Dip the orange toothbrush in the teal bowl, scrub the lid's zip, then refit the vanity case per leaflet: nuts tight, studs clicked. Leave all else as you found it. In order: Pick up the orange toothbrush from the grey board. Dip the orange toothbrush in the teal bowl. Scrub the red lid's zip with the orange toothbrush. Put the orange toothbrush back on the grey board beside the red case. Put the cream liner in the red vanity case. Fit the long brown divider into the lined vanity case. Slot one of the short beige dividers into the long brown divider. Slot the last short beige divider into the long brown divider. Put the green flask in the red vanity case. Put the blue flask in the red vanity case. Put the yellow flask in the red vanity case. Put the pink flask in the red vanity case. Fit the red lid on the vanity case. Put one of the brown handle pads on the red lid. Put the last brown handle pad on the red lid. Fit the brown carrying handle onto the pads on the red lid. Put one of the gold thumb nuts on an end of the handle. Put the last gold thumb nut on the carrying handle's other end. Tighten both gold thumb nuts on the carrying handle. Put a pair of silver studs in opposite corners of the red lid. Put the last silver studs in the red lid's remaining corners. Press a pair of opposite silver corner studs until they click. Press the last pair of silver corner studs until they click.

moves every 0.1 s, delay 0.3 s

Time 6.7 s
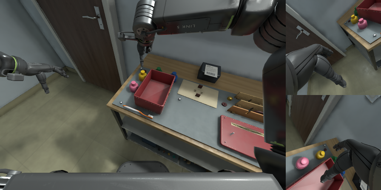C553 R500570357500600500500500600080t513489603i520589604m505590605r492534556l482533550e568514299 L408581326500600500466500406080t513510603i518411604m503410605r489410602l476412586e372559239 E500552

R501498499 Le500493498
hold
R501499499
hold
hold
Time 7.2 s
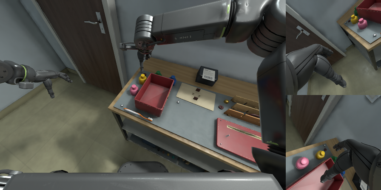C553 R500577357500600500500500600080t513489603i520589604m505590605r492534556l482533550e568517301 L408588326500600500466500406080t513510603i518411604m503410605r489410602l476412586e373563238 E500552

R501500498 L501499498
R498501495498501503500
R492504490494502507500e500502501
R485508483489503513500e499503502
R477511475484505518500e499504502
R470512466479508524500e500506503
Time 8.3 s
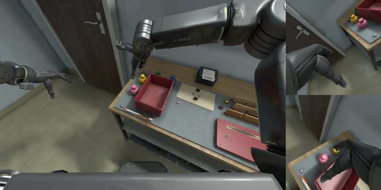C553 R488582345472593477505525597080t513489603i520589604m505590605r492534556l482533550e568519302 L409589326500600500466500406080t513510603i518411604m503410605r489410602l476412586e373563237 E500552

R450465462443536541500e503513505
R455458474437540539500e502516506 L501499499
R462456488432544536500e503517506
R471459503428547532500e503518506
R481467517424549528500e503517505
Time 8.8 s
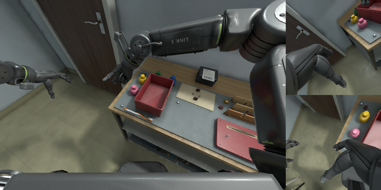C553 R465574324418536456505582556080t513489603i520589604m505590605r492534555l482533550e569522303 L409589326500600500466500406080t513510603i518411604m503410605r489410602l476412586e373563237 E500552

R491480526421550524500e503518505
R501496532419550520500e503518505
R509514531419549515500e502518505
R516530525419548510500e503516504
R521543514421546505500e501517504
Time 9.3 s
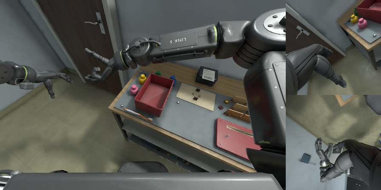C553 R452556328406476522469588464080t513489603i520589604m505590605r492534555l482533550e570528305 L409589326500600500466500406080t513510603i518411604m503410605r489410602l476412586e373563238 E500552

R524551501424543501500e502514503
R526554488429540497500e502511502
R526552475434536494500e501510502
R525547466439532492500e499510502
R523540460445527490500e499509502
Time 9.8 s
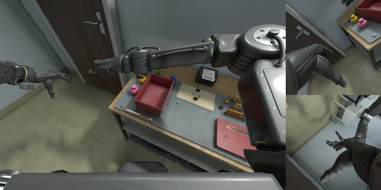C553 R459571340448533579420513442080t513489603i520589604m505590605r492534555l482533550e571535307 L409589326500600500466500406080t513510603i518411604m503410605r489410602l476412586e373563237 E500552

R521532459452523489500e499506501
R519524460459519489500
R516517464466515490500
R513511471474511492500
R509506479482507494500
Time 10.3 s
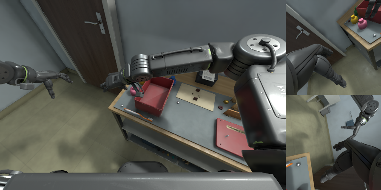C553 R470592326485592536401490486080t513489603i520589604m505590605r492534555l482533550e572539308 L409589326500600500466500406080t513510603i518411604m503410605r489410602l476412586e373563238 E500552

R505503488490504496500
R503501494
hold
hold
R501499499
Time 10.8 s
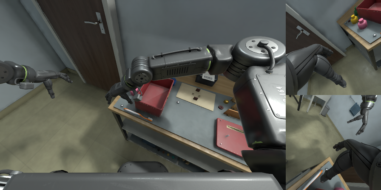C553 R475598313500600501400500505080t513489603i520589604m505590605r492534555l482533550e572541308 L409588326500600500466500406080t513510603i518411604m503410605r489410602l476412586e373563238 E500552

hold
hold
hold
R501499499
R501499498
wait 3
R502501501500494501500t500505501i500492501m500495500
R503502502500489501500t500510501i500487501m500489500
R504504504500483500500t500511501i500486501m500488500
R504505504500480500500t500513500i500489500m500488500
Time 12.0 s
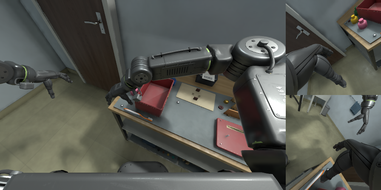C553 R475598312500600500400500505080t513489603i520589604m505590605r492534555l482533550e572540308 L409588326500600500466500406080t513510603i518411604m503410605r489410602l476412586e373563238 E500552

R504506505500478500500t500512500i500489500m500488500
R503506505500477501500t500512500i500489500m500488500
R503506505500477501500t500513500i500489500m500488500
R504506504500477500500t500511500i500495500m500490500e487515503
R504506505500477500500t500503500i500495500m500495500e485513503
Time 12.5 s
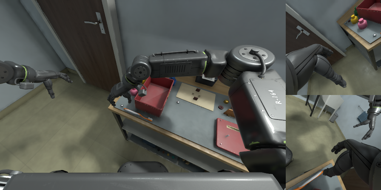C553 R476599314500600500402500482054t513505604i520571606m505574605r492534555l482533550e572547308 L409588326500600500466500406080t513510603i518411604m503410605r489410602l476412586e373563238 E500552

R504506505500477500500t500503500m500496500e486513502
R504506505500477500500t500503499i500496499m500498499e484513502
R503506505500477500500t501515497i499492498m500492498r500500498l501500498e482509502
R504506505500477500500t500501500i500499500m500499500r500499500l501500500e481506502
R504506505500477500500i500502501m500501501r500500501e480501502
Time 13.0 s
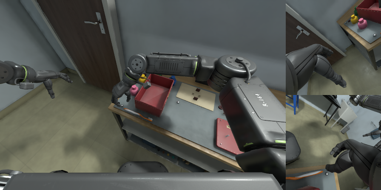C553 R478602317500600500413500450030t513517605i520560606m505561605r492534555l482533550e567554309 L409588326500600500466500406080t513510603i518411604m503410605r489410602l476412586e373563238 E500552

R504506505501477500500r500500501l500500501e479497502
R504507505501477500500e477494502
R503514504500478500500e476496501
R503523504500480500500e474499501
R502531503500485500500e477502500
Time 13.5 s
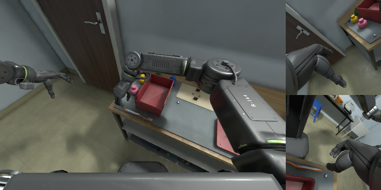C553 R479605319500600499435499424025t513520604i520558606m505558605r492534556l482533550e560557310 L409589326500600500466500406080t513510603i518411604m503410605r489410602l476412586e373563237 E500552

R502534502501491500500e483500499
R502525500e489502500
R502513499e495501500
Re498500500
hold
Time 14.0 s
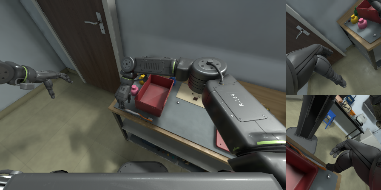C553 R480616321500600499457499410026t513519604i520558606m505559605r492534556l482533550e551556310 L409589326500600500466500406080t513510603i518411604m503410605r489410602l476412586e373563237 E500552

hold
hold
R500512500
R500523500
R500529500
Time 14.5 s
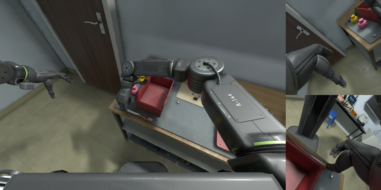C553 R480619321500600500458500409026t513519604i520558606m505559605r492534556l482533550e550556310 L409589326500600500466500406080t513510603i518411604m503410605r489410602l476412586e373563237 E500552

R500527499
R500523499
R501520499
R501513499
hold
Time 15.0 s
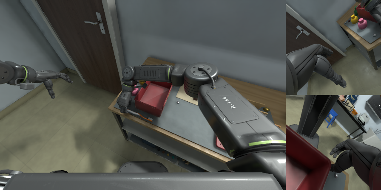C553 R480627322500600499458499409026t513519604i520558606m505559605r492534556l482533550e548561310 L409589326500600500466500406080t513510603i518411604m503410605r489410602l476412586e373563237 E500552

R501502499
hold
hold
hold
R501501499t500503501i500496500m500497500
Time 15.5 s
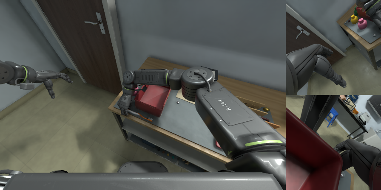C553 R480632322500600500458500409026t513520604i520558606m505559605r492534556l482533550e547565309 L409589326500600500466500406080t513510603i518411604m503410605r489410602l476412586e373563238 E500552

Rt500505501i500494500m500495500
Rt500505500i500494500m500495500
Rt500507500i500493500m500494500
Rt500508499i500494500m500494500
Ri500493499m500494499
Rt500510499i500493500m500494500
Ri500494500m500495500
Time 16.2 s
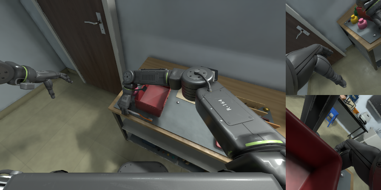C553 R480632322500600500458500409019t513521605i520552606m505553606r492534556l482533550e547565309 L409589326500600500466500406080t513510603i518411604m503410605r489410602l476412586e373563238 E500552

Rt500510499m500495500
Rt500512499m500496500
Rt500513497i499495499m500498499
Rt501521493i498492497m500495497r500500498l500500498
Rt502528489i497489495m499492494
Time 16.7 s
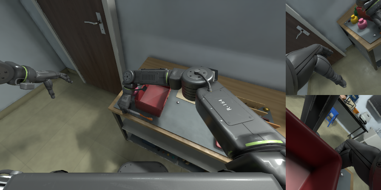C553 R480632322500600501458501409009t513523606i520544606m505545606r492534556l482533550e547564309 L409589326500600500466500406080t513510603i518411604m503410605r489410602l476412586e373563238 E500552

Rt502529488r500500497l501500498
Rt502529489i497489495m499492495l501500498
Rm499492496r500500498
Ri496488495r500500498l500500498
Rt503528490m499491496r500500498l500500498
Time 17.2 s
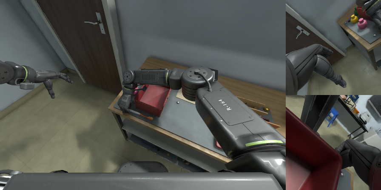C553 R480632322500600501458501409005t513525606i520542605m505543604r492534554l482533548e547564309 L409589326500600500466500406080t513510603i518411604m503410605r489410602l476412586e373563237 E500552

hold
Rr500500498l500500498
hold
R500500498e498498500
R500497498i494489495m501491495r500501498l500501499
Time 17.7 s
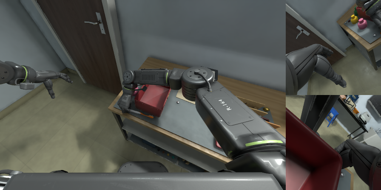C553 R480632322500600500458500409005t512525606i522541605m504543605r492534551l482533546e547564309 L409589326500600500466500406080t513510603i518411604m503410605r489410602l476412586e373563238 E500552

R500493498
R500489498
R501485499t504528489i493488494r499501499l500501499
R502482499
R502483500
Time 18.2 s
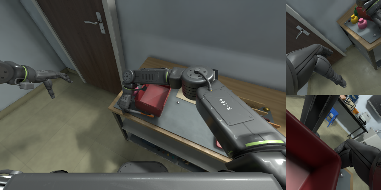C553 R480631322500600500458500409004t512525606i523541605m507544605r492534548l482534544e547563309 L409589326500600500466500406080t513510603i518411604m503410605r489410602l476412586e373563237 E500552

R501489499
hold
hold
Rt505527489i493487494r500501499
hold
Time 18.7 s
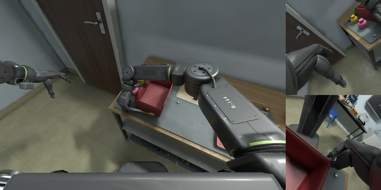C553 R480625322500600500458500409004t513526606i523541605m508544605r491535547l482535543e549560310 L409588326500600500466500406080t513510603i518411604m503410605r489410602l476412586e373563238 E500552

R501497499
R501486498
R500472496e502483502
R500460495e504474502
R503456494500501500500t502525490m497490494
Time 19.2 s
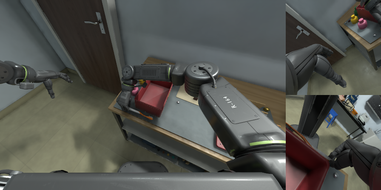C553 R480625322500600500458500409004t515527605i519544606m508544605r491536547l482535543e549560310 L409588326500600500466500406080t513510603i518411604m503410605r489410602l476412586e373563237 E500552

R513457493501506502500
R526461493502511503500t500525490
R540467492503517505500e563477493
R549473492503520506500e573480486
R553478491503522507500e576483479
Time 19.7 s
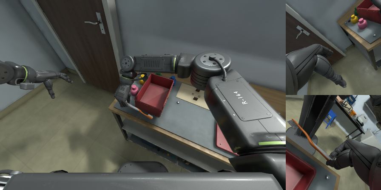C553 R481610320499600501456500410004t516527605i519544606m507543605r491536547l482535543e553551311 L409589326500600500466500406080t513510603i518411604m503410605r489410602l476412586e373563237 E500552

R554480491503523507500e575486472
R554481491503523507500t499524491e573488465
R555480491503523507500
R555480491503523507500
R555480491503523507500
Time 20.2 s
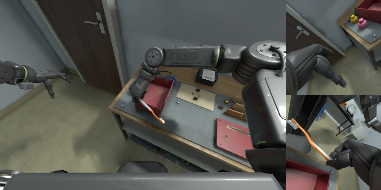C553 R499599317492599508433500426004t516527605i519544606m507543605r491536547l482535543e583542304 L409589326500600500466500406080t513510603i518411604m503410605r489410602l476412586e373563237 E500552

R554481491503522507500t498525491i497485494e557501443
R554481491503522507500e551503439
R554481491503523507500
R554481491504523506500t501527489i495491496m497489494
R554481491504523506500t504528489i496494497
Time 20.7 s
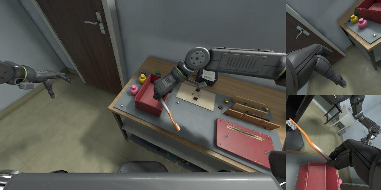C553 R521590314485597517412495452004t515527605i520544606m507543605r491536547l482535543e611540284 L408589326500600500466500406080t513510603i518411604m503410605r489410602l476412586e373563238 E500552

R554481492504523506500
R554482492504523506500t506526490i496491496m496487493
R553484492504523506500
R553487491504523505500
R552491491505523504500e501527438
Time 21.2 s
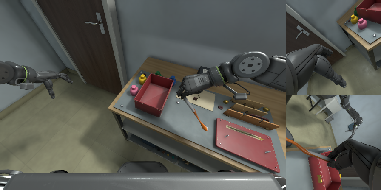C553 R543582312483594528402487483004t511527605i522542605m508545605r491536547l482535543e627545255 L408589326500600500466500406080t513510603i518411604m503410605r489410602l476412586e372563238 E500552

R552495492506523502500e497529440
R551498492506523501500
R551500492507523501500t504525490i494489495m496486492
R550500492507524501500
R550500492507524501500
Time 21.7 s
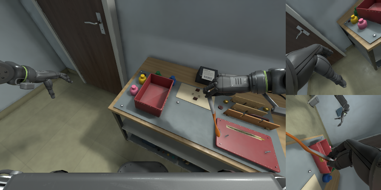C553 R566576309487591540403480515004t513527605i523542606m508545605r491536547l482535543e630556228 L408589326500600500466500406080t513510603i518411604m503410605r489410602l476412586e372563238 E500552

R550500491507524500500e482519459
R550501491507523500500i496486494m498488493e481518463
R548501492506522499500e483515468
R534500494504516499500
Rt501524491i500484493m498490495
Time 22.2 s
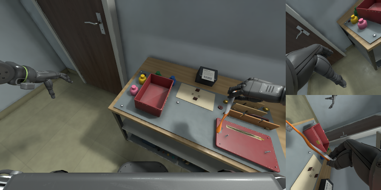C553 R587576306501586551414475544004t514527605i520544606m506544605r491536547l482535543e624566207 L408589326500600500466500406080t513510603i518411604m503410605r489410602l476412586e372563238 E500552

R506500499501503500500
R501500500t498524490i500484493m498492495
Ri498486494m497491494
hold
Ri496489495m500491495
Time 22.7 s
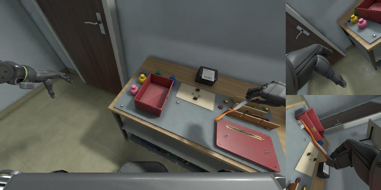C553 R600576305513583555425472559003t516527605i518544606m507542604r491536547l482535543e620569199 L408588326500600500466500406080t513510603i518411604m503410605r489410602l476412586e372563238 E500552

Rt502524491i495492497m499490495
R499500500
Rt502523491i496488495
hold
hold
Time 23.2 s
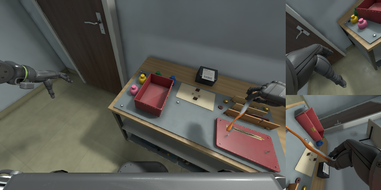C553 R600576305512583555425472560002t513529605i521542606m503543605r491536547l482535543e620569199 L408588326500600500466500406080t513510603i518411604m503410605r489410602l476412586e372563238 E500552

hold
R516500497502508499500
R531500494504515498500
R544500492506521498500e485507480
R547499492507523497500e485508480
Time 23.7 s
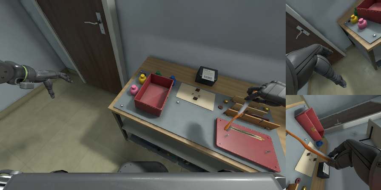C553 R600576305512583555425472559001t513529605i523542605m501542605r491536547l482535543e620569199 L408588326500600500466500406080t513510603i518411604m503410605r489410602l476412586e372563238 E500552

R548500493507523497500t501523491i493488494m503490494e487506484
R548500493506524496500e489505487
R548500493506524496500e491505490
R548500493506524496500e492508492
R548501494506523496500t503515493i497496498m502497498
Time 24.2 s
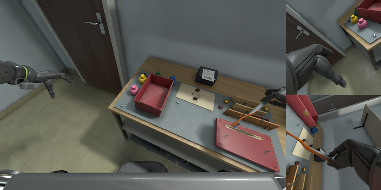C553 R617577303530578555442468575001t513529605i523541605m501542605r491536547l482535543e615572192 L408589326500600500466500406080t513510603i518411604m503410605r489410602l476412586e372563238 E500552

R548501494506523496500
R547502494506524495500m501496498e497516505
R547503494505524495500i497494497e498521509
R547504495504524494500e499524514
R548505495504524494500e500524517
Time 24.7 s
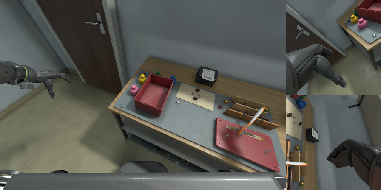C553 R638577300551572548468464588000t513540602i520538604m505539602r491536547l482535543e612574189 L408589326500600500466500406080t513510603i518411604m503410605r489410602l476412586e372563238 E500552

R547505495504524494500t502509497i497495498m500497499r500501499l500501499e501523520
R547505495503524494500t500499500i499500500m500501501r500501498e502523523
R547504495503524494500t499495501i500501501m500503502r500501500l500501500
R547504496503524493500i501500500r500499502l501499502
R548505496503524493500r500499504l501499503
